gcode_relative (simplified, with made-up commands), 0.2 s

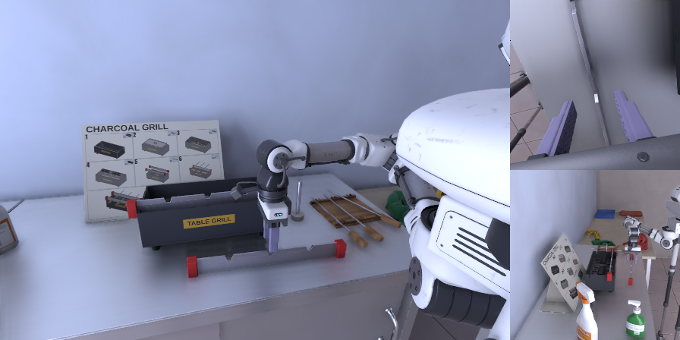R 554 172 77, 0 0 -100, 98 -18 0, 46. Base. Camera 62 412 479, 87 -34 -36, -36 -93 1

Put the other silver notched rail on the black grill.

G91 G1 X-0.9 Y-0.2 Z-2.3
